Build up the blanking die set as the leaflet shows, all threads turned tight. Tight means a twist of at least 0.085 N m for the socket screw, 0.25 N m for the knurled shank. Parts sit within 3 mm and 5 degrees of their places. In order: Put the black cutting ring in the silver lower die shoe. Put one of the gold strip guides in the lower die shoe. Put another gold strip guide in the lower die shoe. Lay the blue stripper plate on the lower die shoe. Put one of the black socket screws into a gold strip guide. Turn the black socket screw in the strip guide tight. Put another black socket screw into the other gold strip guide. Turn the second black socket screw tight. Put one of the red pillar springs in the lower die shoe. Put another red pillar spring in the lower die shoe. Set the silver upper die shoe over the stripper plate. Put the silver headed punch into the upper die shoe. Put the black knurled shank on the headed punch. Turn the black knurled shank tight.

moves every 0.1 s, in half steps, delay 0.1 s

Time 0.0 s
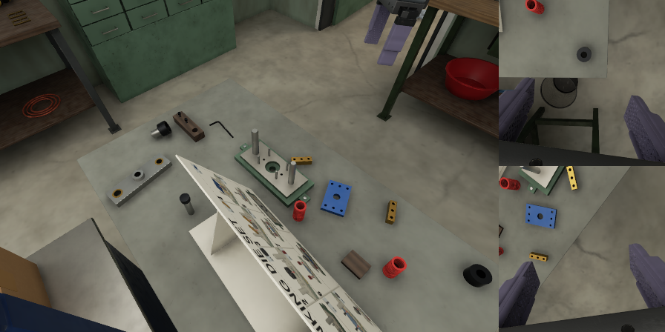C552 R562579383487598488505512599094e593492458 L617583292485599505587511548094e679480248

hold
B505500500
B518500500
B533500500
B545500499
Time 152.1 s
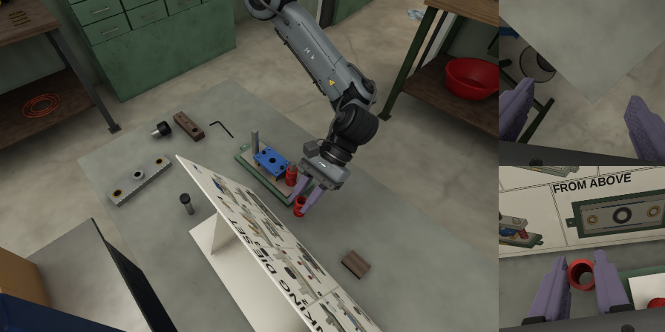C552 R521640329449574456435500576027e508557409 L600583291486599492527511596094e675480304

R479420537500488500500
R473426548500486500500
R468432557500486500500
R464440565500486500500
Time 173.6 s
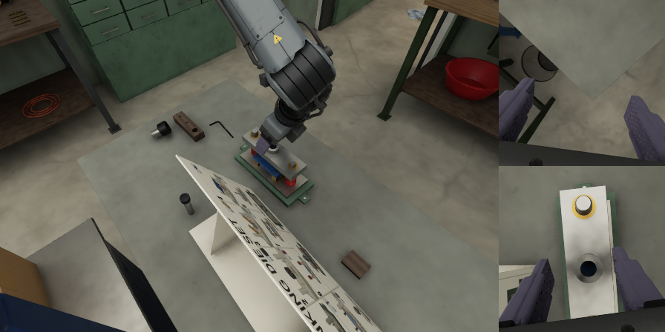C552 R505624365473593524566500575055e476515376 L600577291486599492527511596094e675474304

R446448474487428492500
R442456472487428494500
R440460471486428498500
R440462473487428504500
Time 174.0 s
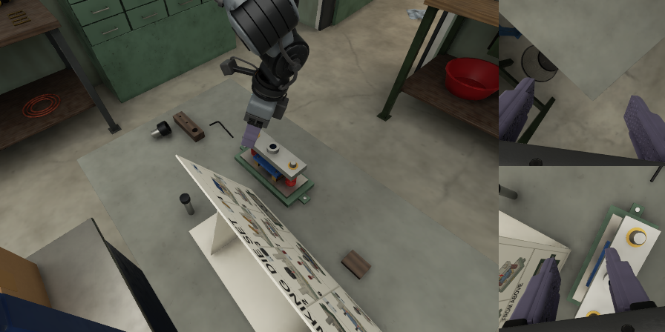C552 R493613359472596500519506598048e467497390 L600577291486599492527511596094e675474304

R440464471487430506500
R437464467486428510500
R431464466483426515500
R431468464482426521500
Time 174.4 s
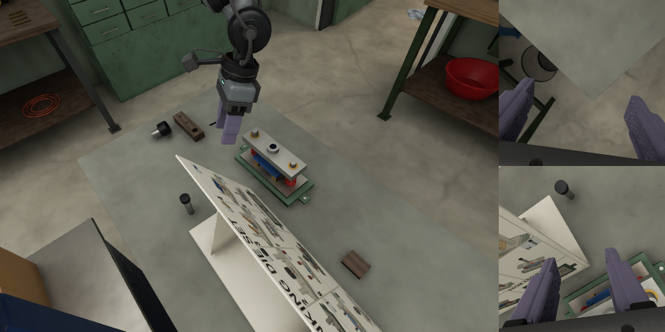C552 R480605353472593475465514593048e464480404 L600577291486599492527511596094e675474304

R430474461483426526500
R430484458483430529500
R431496456482432533500
R440518457484442532500
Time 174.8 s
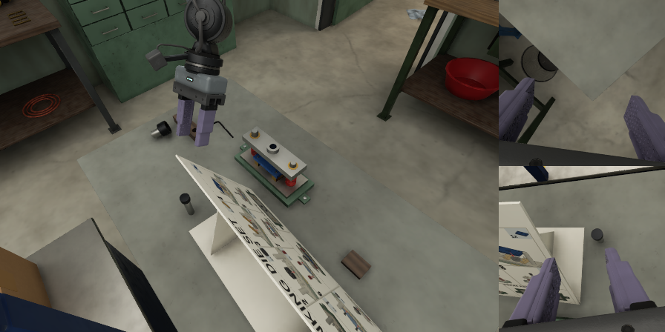C552 R464600344474583450420511559048e465473408 L600577291486599492527511596094e675474304

R453540457487454526500
R471548467493472517500
R487542480497490508500
R496528489
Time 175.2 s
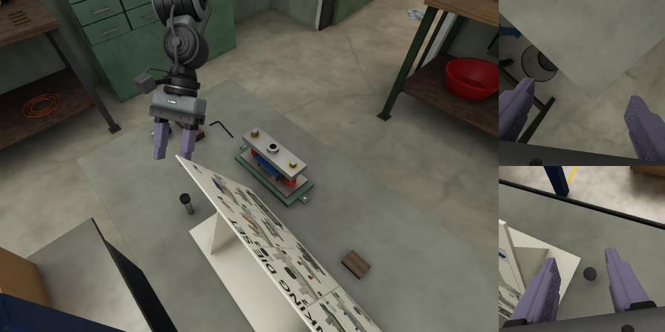C552 R455608336478574437406500533048e464482404 L600577291486599492527511596094e675474304

R499512496
hold
hold
R498516498
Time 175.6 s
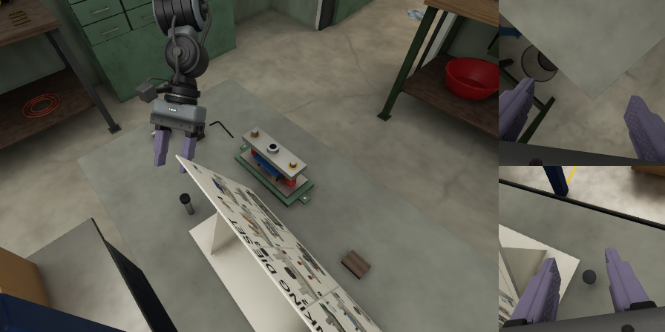C552 R455610335477574437406500533048e465486402 L600577291486599492527511596094e675474304

R499534496
R499552494
R497564491
R498570489e516566468
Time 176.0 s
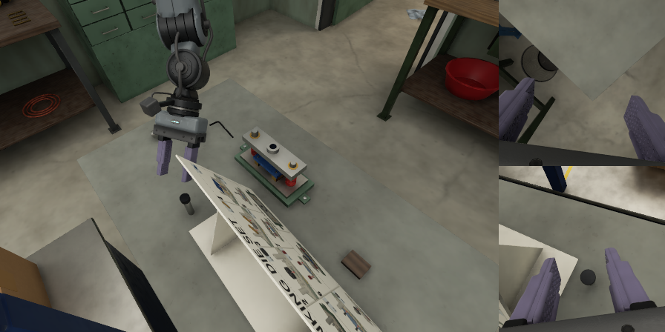C552 R454619334477574437406500533048e465493400 L600577291486599492527511596094e675474304

R497572491e520564469
R497562491e521558475
R500554500e520548481
R500538502 L500500500
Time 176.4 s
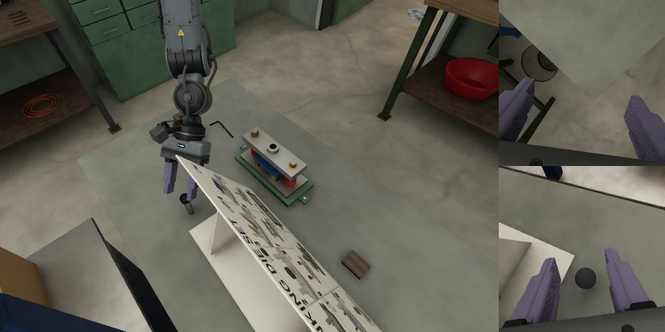C552 R454633332478574437406500533048e469507394 L600577291486599492527511596094e675474304

R500524500
hold
R500502500
R498500500500500500460
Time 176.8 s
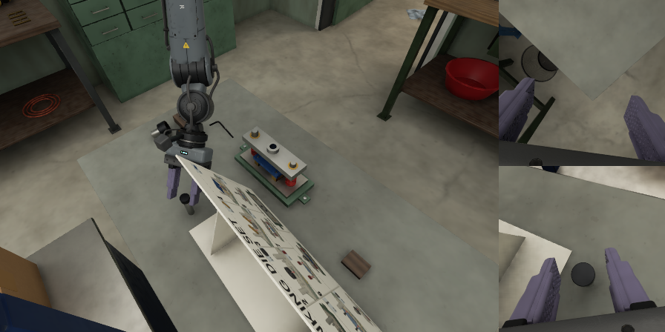C552 R454638333478574437406500533048e472512392 L600577291486599492527511596094e675474304

R500500500500500500460
R500500500500500500460
hold
R500500500500500500460
hold
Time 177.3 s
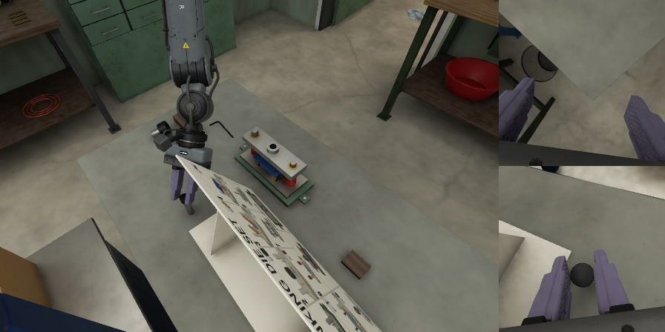C552 R454638333478574437406500533023e472512392 L600577291486599492527511596094e675474304

hold
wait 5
R500476500
R500450500
R498428500
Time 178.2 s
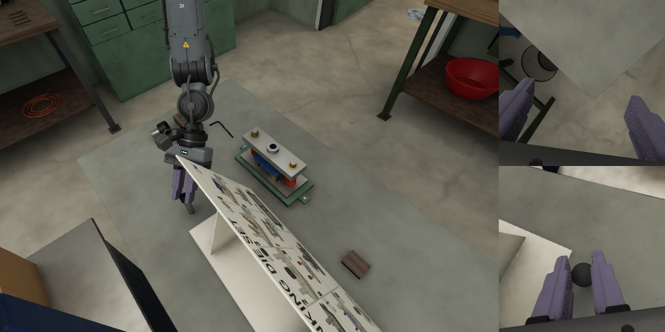C552 R454636333478574437406500533023e471510392 L600577291486599492527511596094e675474304

R504416503
R518408511500498500500
R533408522500494500500
R549416535500494500500
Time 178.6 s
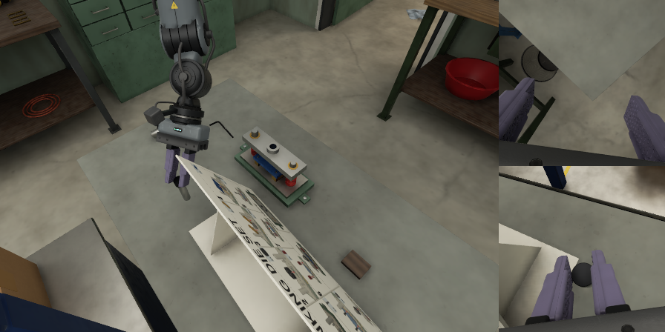C552 R456618334478574437406500533023e466494398 L600577291486599492527511596094e675474304

R562426543500492500500
R573438549498492500500
R578450554498492498500
R581460559500494498500
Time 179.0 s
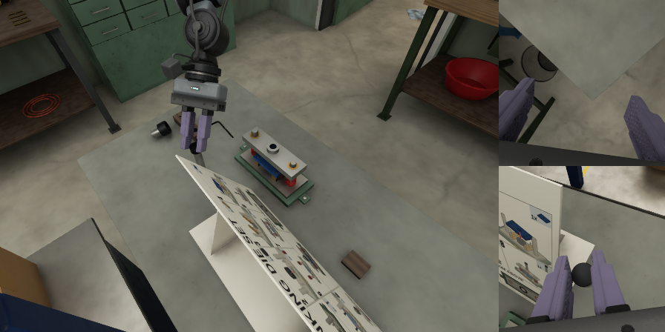C552 R469602343481574436404499528023e464478406 L600577291486599492527511596094e675474304

R583466559500492500500
R587474560498492500500
R589482558498492500500
R590498554500494500500
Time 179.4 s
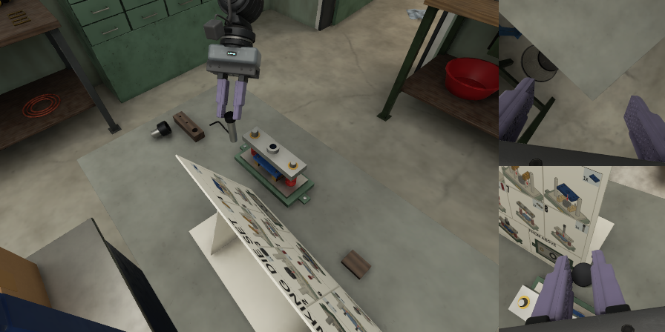C552 R487594356485574435403500523023e465475408 L600577291486599493527511596094e675474304

R588518546500494500500
R569548522500494500500
R544570502500496500500
R520564489e514572476
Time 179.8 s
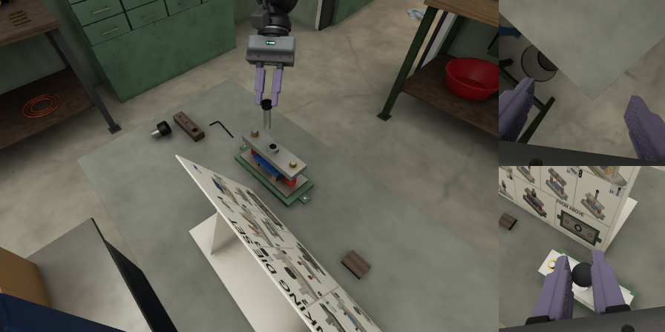C552 R505598365488574434402500518023e465491405 L600577291486599493527511596094e675474304

R504544487
R498520489
hold
hold
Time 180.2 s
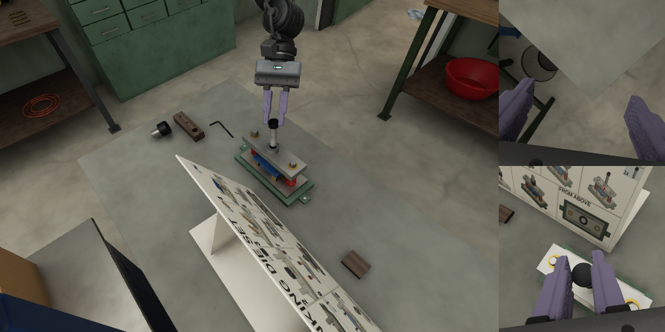C552 R508608362488574434401500517023e468501402 L600576291486599492527511596094e675474304

hold
R498506500498498500500
R498514500498496500500
R500514502
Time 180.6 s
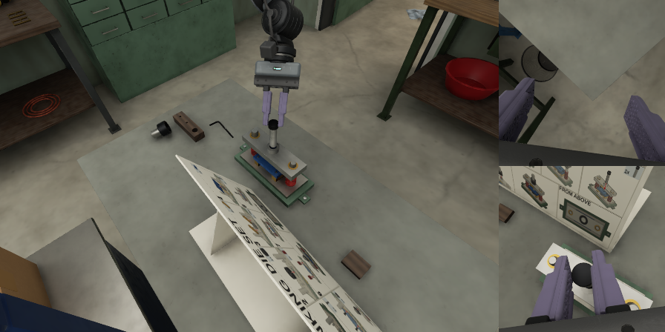C552 R508609363489574434401500516023e468502402 L600577291486599492527511596094e675474304

R500508500
R500504500
hold
hold
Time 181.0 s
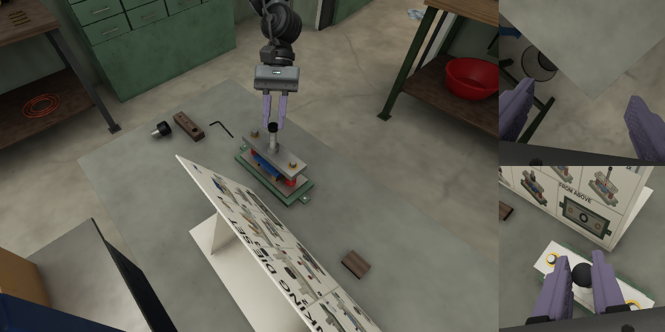C552 R508611363490574433401500516023e468503401 L600577291486599492527511596094e675474304

hold
R500514500
R500530500
R500538500
R500540500
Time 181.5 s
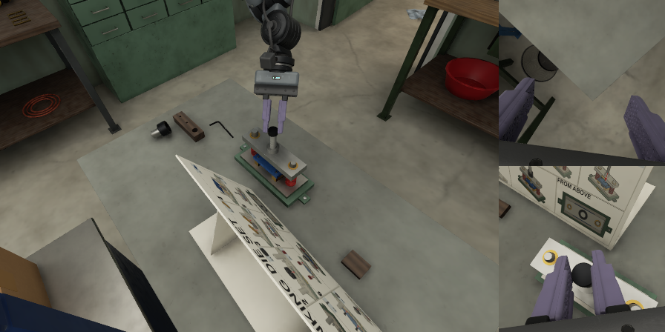C552 R508616363490574433401500515023e469506401 L600577291486599492527511596094e675474304

R500540500
R500538500
R500530500
R498520500
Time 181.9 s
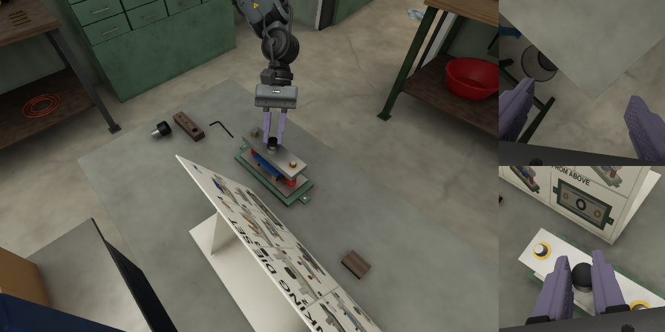C552 R508624363490574433401500516023e472513399 L600577291486599492527511596094e675474304

R498510500
hold
R498500500500500502500
hold
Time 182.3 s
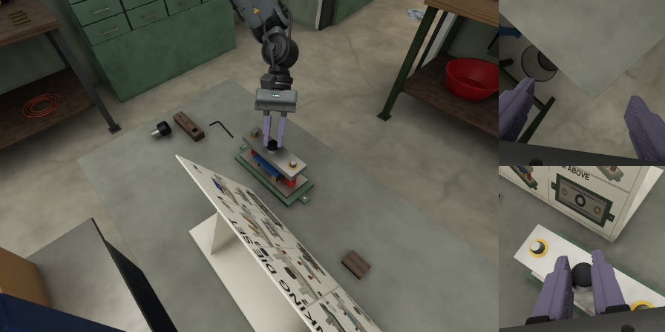C552 R508626363490574433401500515023e473515399 L600577291486599492527511596094e675474304

hold
R498500500500500500513
hold
hold
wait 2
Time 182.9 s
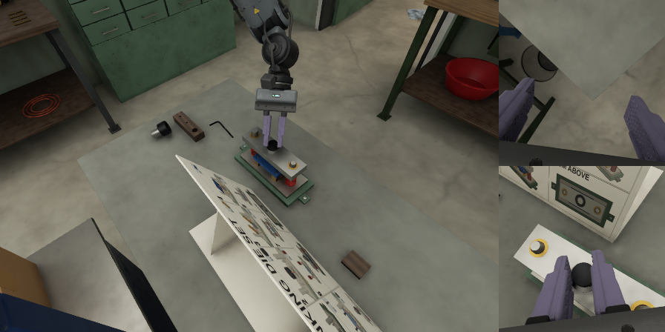C552 R508626363490574433401500515028e473515399 L600577291486599492527511596094e675474304

hold
hold
hold
R496482510503502496500
R484466522506506491530
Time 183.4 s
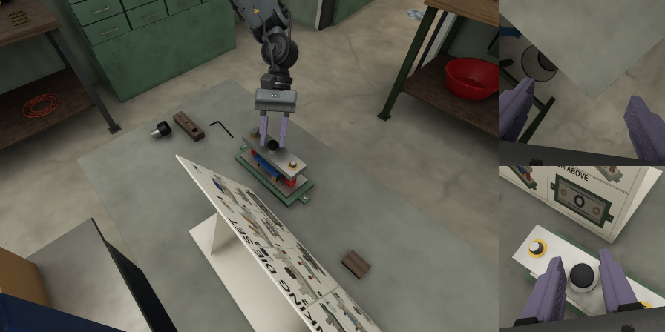C552 R508626363490574433401500516036e473515399 L600577291486599492527511596094e675474304

R451468534513512482500
R426476542519518473500
R405484545524524468500
R396492549528526464500
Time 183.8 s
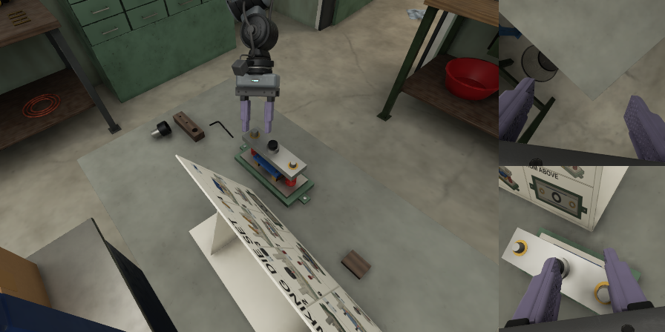C552 R496620371495582443405513527052e467499402 L600577291486599492527511596094e675474304

R392494548530528467500
R392494550532530469500
R392494550533530471500
R392494548535532474500
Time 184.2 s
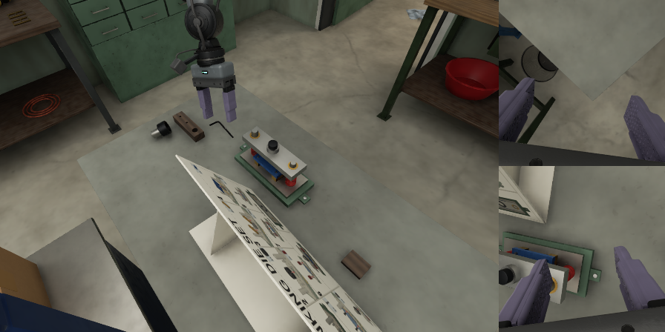C552 R473618382507592462419527551066e465480407 L600577291486599492527511596094e675474304

R392494548534532478500
R394492549536532480500
R396492549538534480500
R396492549538532482500
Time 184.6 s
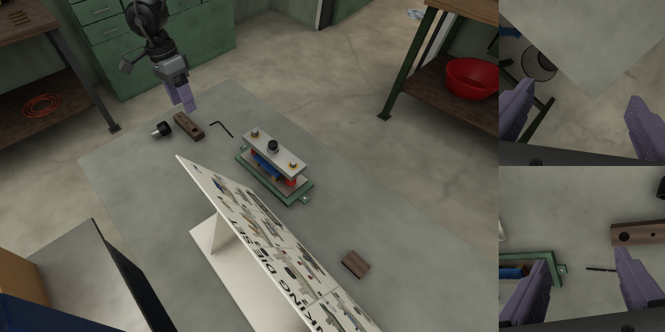C552 R449617393517597485439523576066e465476408 L600577291486599492527511596094e675474304

R398494547537530486500
R407494543534528490500
R429494534528522493500
R451496524519514495500
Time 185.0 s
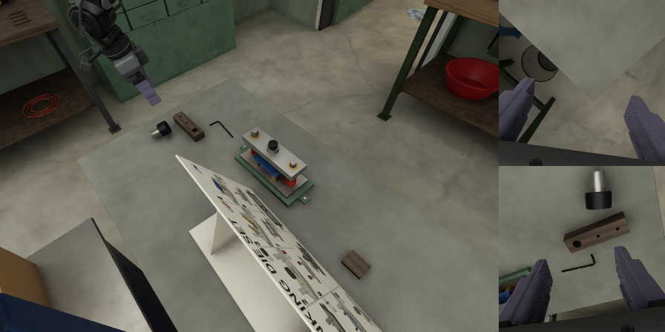C552 R428615403526596505460506592066e465486403 L600577291486599492527511596094e675474304

R474500512510508500500
R491502503504502501500
hold
hold
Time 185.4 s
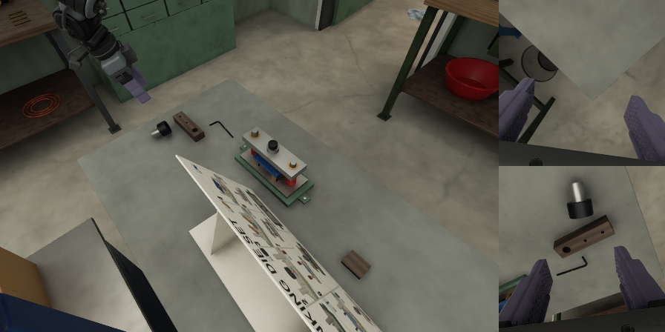C552 R423614405528595510465500594066e466495400 L600577291486599492527511596094e675474304

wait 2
R500504500 L500504500
R500514500e498510498 L500514500e500516500
R502530500e498524498 L500528500e500530500
R502542500e500540500 L500542502e500542500
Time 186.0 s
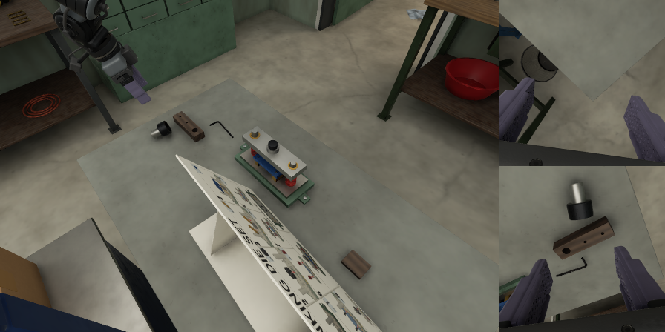C552 R423616405528595510465500594066e466496399 L600578291486599492527511596094e675476304

R500550502e502550498 L500550500e500548500
R500550502e502550498 L500550500e500548500
R500546500e500546498 L500546500e500542500
R498542500e500542500 L500544500e500542500
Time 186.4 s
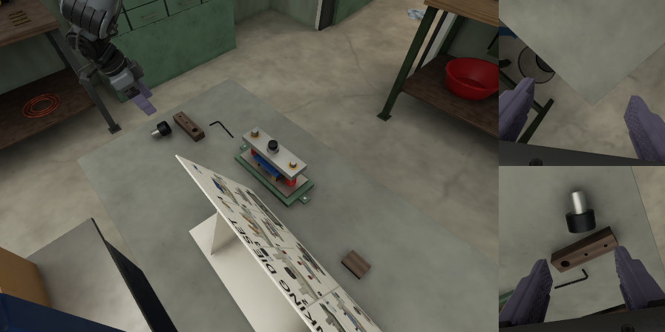C552 R423626405528595510465500594066e466506399 L600588291486599492527511596094e675486304

R498540500e500542500 L500542500e500542500
R500538500e500538500 L500538500e500540500
R500536500e500536500 L500536500e500536500
R500534500e500534500 L500534500e500534500
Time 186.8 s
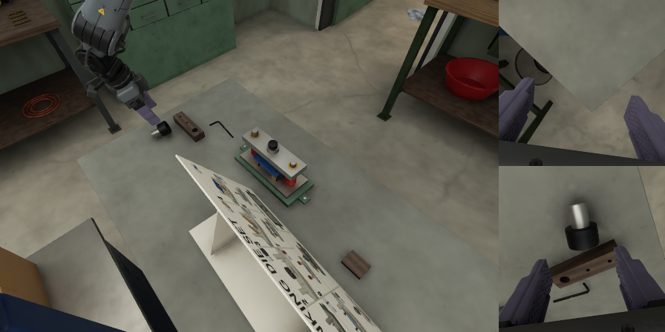C552 R423636405528595510465500594066e466515399 L600598291486599492527511596094e675495304

R500530500e500530502 L500530500e500530500
R500520500e495518503 L500518500e502524500
Re497504504
L500500500
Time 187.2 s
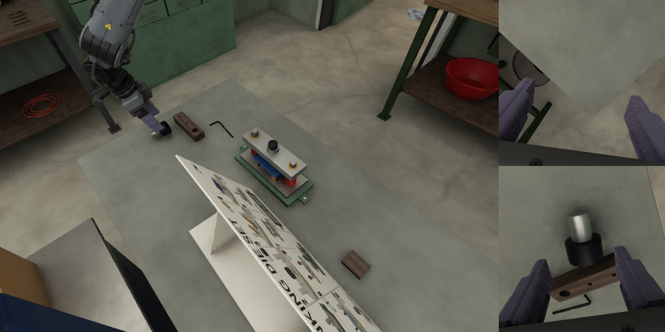C552 R423642405528595510465500594066e466521399 L600604291486599492527511596094e675502304

hold
hold
hold
R506518503500502500500
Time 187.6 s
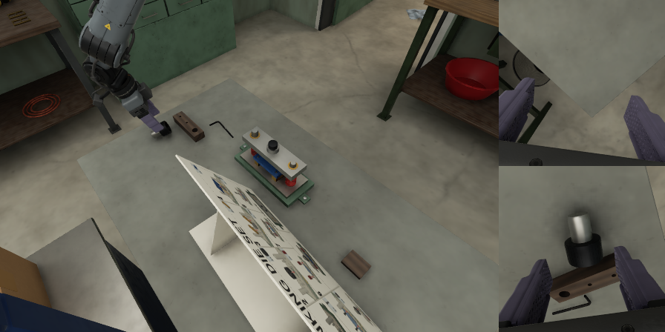C552 R423642405528595510465500594066e466521399 L600604291486599492527511596094e675502304

R511536506
R513548506500504500500
R507550505
R502540502
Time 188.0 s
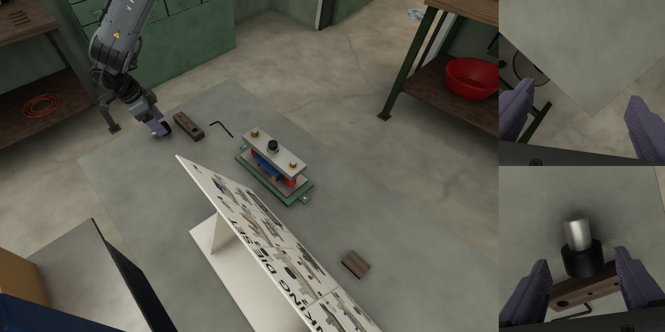C552 R425648406528595510467500594066e467527399 L600604291486599492527511596094e675502304

R500528500
hold
R500504500
hold
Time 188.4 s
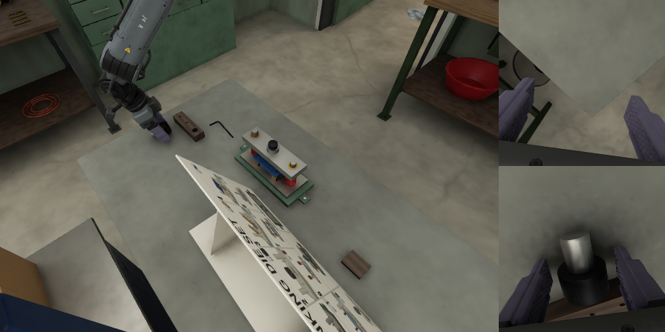C552 R425655407528595510467500594066e470535398 L600604291486599492527511596094e675502304

R500500500500500500460
R500500500500500500460
R500500500502500500460
hold
hold
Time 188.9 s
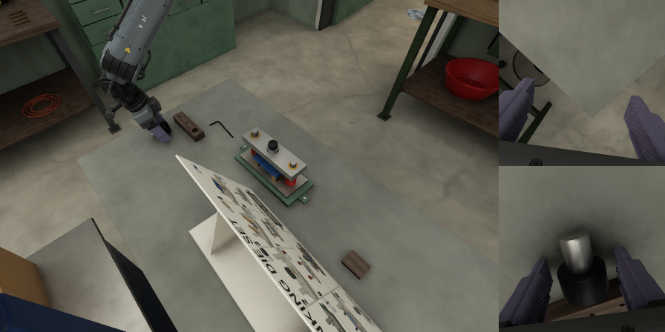C552 R425655407528595510467500594066e470535398 L600604291486599492527511596094e675502304

R500500502500500500460
R500500500498500500460
R500500500500500500490
R500500500500500500490
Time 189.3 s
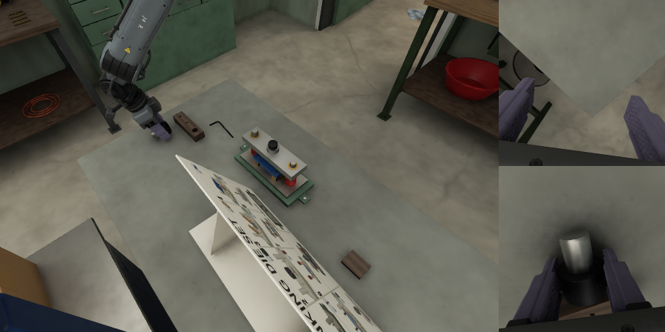C552 R425655407528595510467500594044e470535398 L600604291486599492527511596094e675502304

R500500500500500500490
hold
hold
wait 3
R502478498498500502500
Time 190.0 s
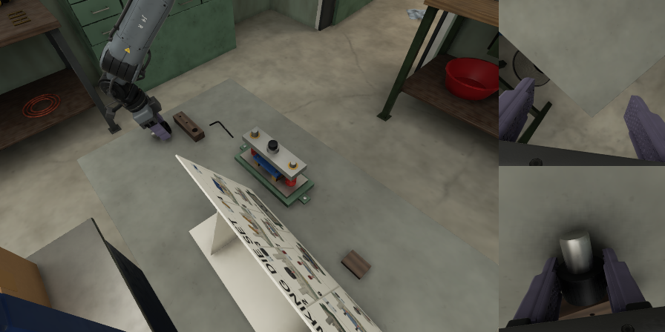C552 R425655407528595510467500594044e470535398 L600604291486599492527511596094e675502304

R507458497493498503500
R514446488483494507500
R532444477470490509500
R550446468461486514500
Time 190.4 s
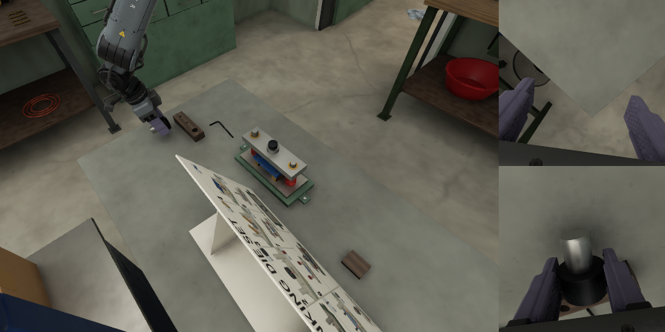C552 R427648405525597504465505594044e466521402 L600604291486599492527511596094e675502304

R571448455450482522500
R588452446443480527500
R599458444442480531500
R599462442443480535500
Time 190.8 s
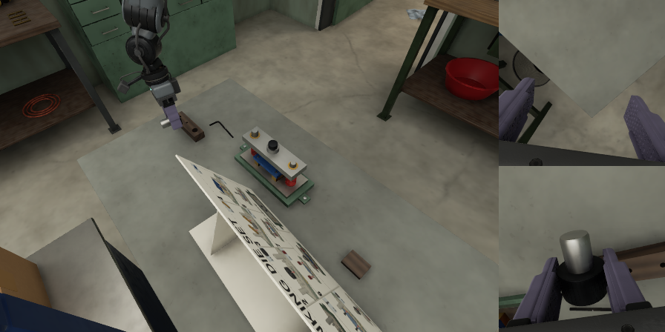C552 R442637396511596473450529582044e465499408 L600604291486599492527511596094e675502304

R599462442444480541500
R601462442446482543500
R601462444447486546500
R589466452456490543500
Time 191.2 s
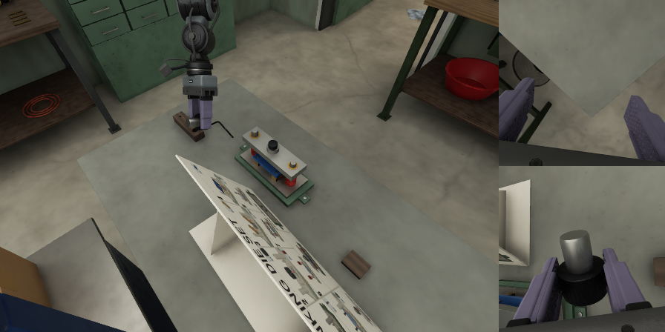C552 R463628383491577437429540558044e465503409 L600604291486599492527511596094e675502304

R557480473473494528500e510582504
R524492488486498512500e507540515
R509496495493498507500e505518517
R511496494495498507500e505510519
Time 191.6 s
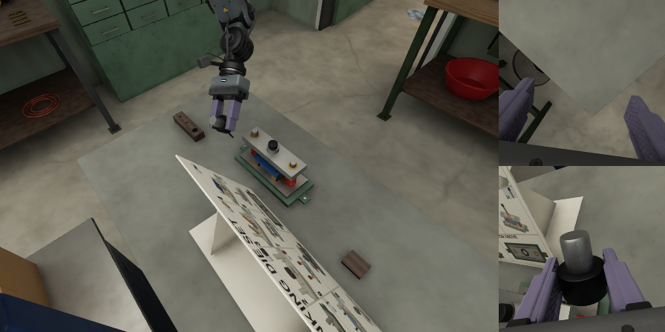C552 R476624376479558421419534547044e466519409 L600604291486599492527511596094e675502304

R514496492495500505500e506508525
R511494496495500505500e505506527
R509492495493498507500e506508525
R511492494493498507500e506508523
